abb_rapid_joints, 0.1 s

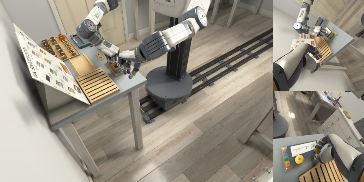R joints 82 -2 -80 32 114 -87 -88, 617 52 869, 0 0 -100, -51 86 0, 19, tips 15 29 124, 24 63 125, 7 62 125, -10 40 65, -21 39 58. L joints 82 24 -35 26 86 -100 -106, 710 276 977, 27 -17 -95, 23 97 -11, 13, tips 15 -33 125, 24 -60 125, 7 -61 126, -10 -40 66, -21 -39 60. Torso joints 622. Base. Camera 1077 716 1467, -46 -51 -72, -69 72 -6
T_ROB_R: MoveAbsJ [81.8,-2.2,-80.1,32.3,113.8,-86.7,-88.1], vmax, fine, tool0;
T_ROB_R: g_MoveTo 18.7;
T_ROB_R: Set_thumb [15.1,28.9,123.9];
T_ROB_R: Set_index [23.5,62.9,124.6];
T_ROB_R: Set_middle [6.6,62.4,125.1];
T_ROB_R: Set_ring [-10.0,40.4,65.1];
T_ROB_R: Set_little [-21.3,39.2,58.2];
T_ROB_L: MoveAbsJ [82.2,23.8,-34.6,26.3,85.9,-100.4,-106.1], vmax, fine, tool0;
T_ROB_L: g_MoveTo 13.2;
T_ROB_L: Set_thumb [14.7,-32.7,124.7];
T_ROB_L: Set_index [24.1,-60.5,125.1];
T_ROB_L: Set_middle [6.5,-61.2,125.6];
T_ROB_L: Set_ring [-9.7,-39.8,66.2];
T_ROB_L: Set_little [-21.2,-38.7,59.9];
Set_torso [621.9];
Set_base [0.0,0.0,0.0];

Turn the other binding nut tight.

T_ROB_R: MoveAbsJ [82.2,0.6,-82.5,37.3,115.9,-82.6,-83.0], vmax, fine, tool0;
T_ROB_R: g_MoveTo 2.9;
T_ROB_R: Set_thumb [16.0,39.1,121.5];
T_ROB_R: Set_index [22.7,60.0,124.3];
T_ROB_R: Set_middle [5.6,57.3,123.3];
T_ROB_R: Set_ring [-10.0,40.4,62.1];
T_ROB_R: Set_little [-20.3,39.2,55.2];
T_ROB_L: MoveAbsJ [82.1,23.9,-34.6,26.6,85.9,-100.4,-105.8], vmax, fine, tool0;
T_ROB_L: g_MoveTo 13.6;
T_ROB_L: Set_thumb [14.7,-32.5,124.7];
T_ROB_L: Set_ring [-9.7,-39.8,66.3];
T_ROB_L: Set_little [-21.0,-38.7,59.9];
Set_torso [621.0];
Set_base [-0.1,0.0,0.0];
